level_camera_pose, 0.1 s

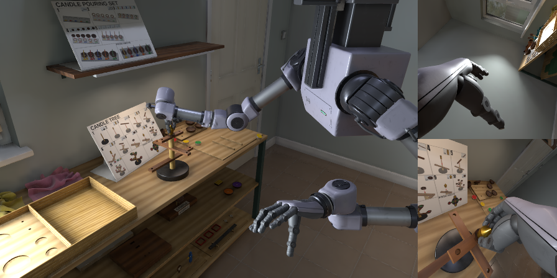R -178 603 1336, 0 100 0, 16 -1 99, 24, tips 16 26 124, 22 65 125, 5 65 125, -12 43 56, -28 40 50. L 163 542 552, -53 61 -59, 78 62 -5, 96, tips 15 12 123, 26 -105 124, 5 -106 125, -16 -106 122, -40 -102 103. Base. Camera 851, 1 44 90, 100 -1 0
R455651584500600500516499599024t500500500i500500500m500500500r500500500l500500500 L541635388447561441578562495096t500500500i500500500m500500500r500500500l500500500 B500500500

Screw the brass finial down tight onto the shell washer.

R455651584500600500515499599025t500499500i500501500m500501500
